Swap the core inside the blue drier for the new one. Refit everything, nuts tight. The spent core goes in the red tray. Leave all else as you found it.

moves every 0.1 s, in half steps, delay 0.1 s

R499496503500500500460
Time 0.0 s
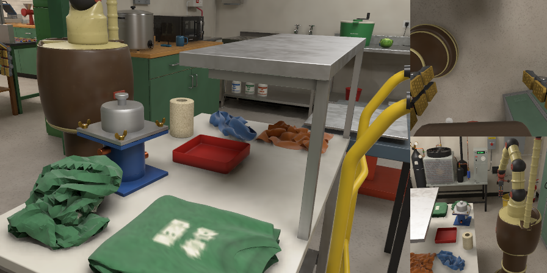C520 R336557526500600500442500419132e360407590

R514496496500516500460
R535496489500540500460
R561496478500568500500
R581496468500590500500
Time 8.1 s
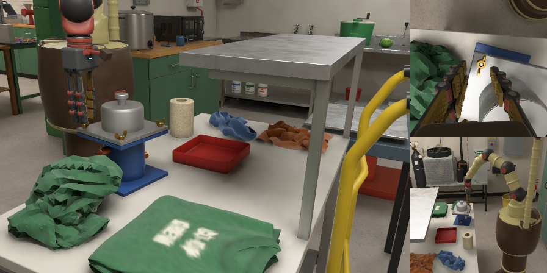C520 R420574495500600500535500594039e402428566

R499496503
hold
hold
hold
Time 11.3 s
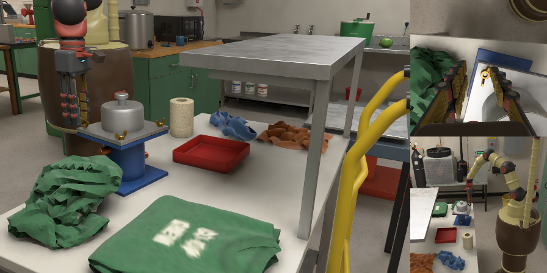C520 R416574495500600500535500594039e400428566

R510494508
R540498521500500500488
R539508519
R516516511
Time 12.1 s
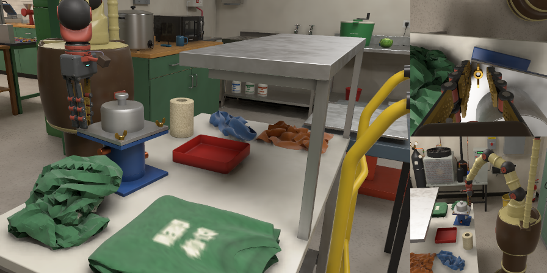C520 R419577497500600500535500594027e401429565

hold
hold
hold
hold
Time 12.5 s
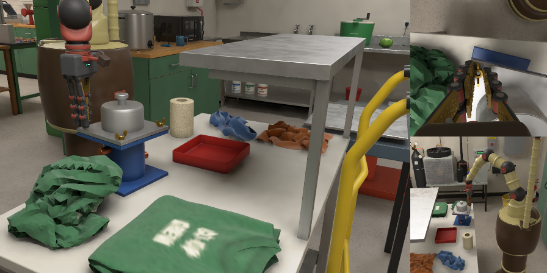C520 R419577497500600500535500594014e402429565

hold
R499496505500492500500
R499496505500458500500
R499496505500422500500
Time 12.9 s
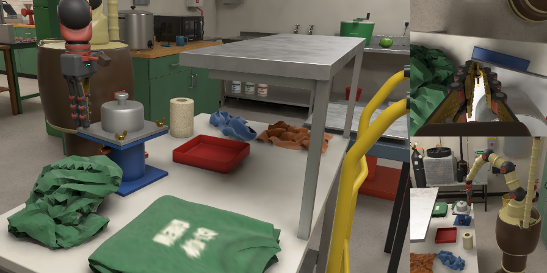C520 R419577497500600500530500595013e402429565

R498496504500404500500
R498496504500400500500
R498496504500398500500
R498496504500398500500
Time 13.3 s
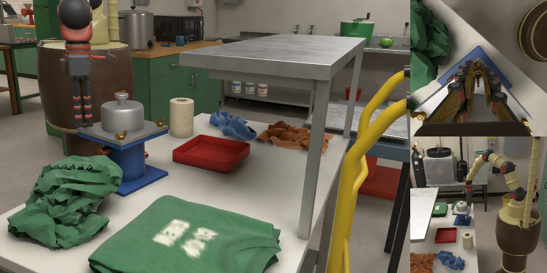C520 R419577497500600500473500596013e402429566

R498496504500398500500
R498496504502398499500
R498496504502398499500
R498496504500398500500
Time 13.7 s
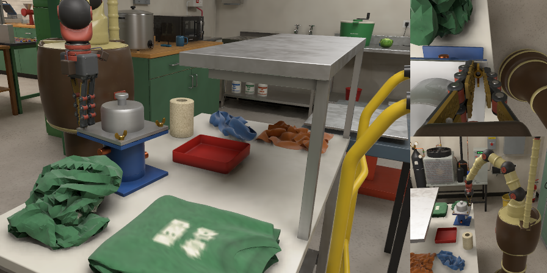C520 R419577497500600500411500546013e402429566

R498496504500398500500
R499496503500404500500
R498492504500438500500
R498486504
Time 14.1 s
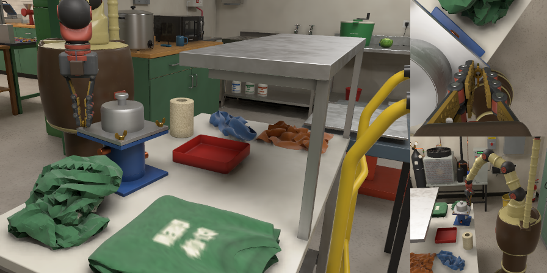C520 R419577497500600500402500479013e401429566

hold
hold
hold
R499464503
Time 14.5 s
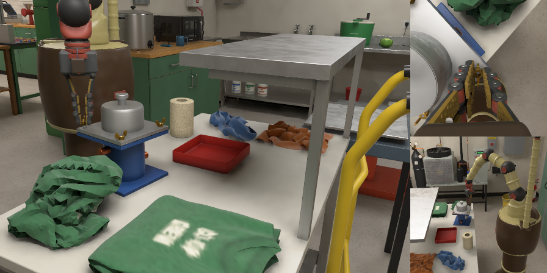C520 R419575497500600499403500475013e401428566

R505430501
R522396498500500500500
R543390498
R572402488
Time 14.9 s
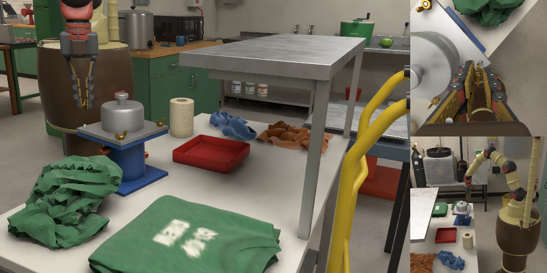C520 R421561497500600499403500475013e401421571

R598430482
R617470478
R623504476
R619534481
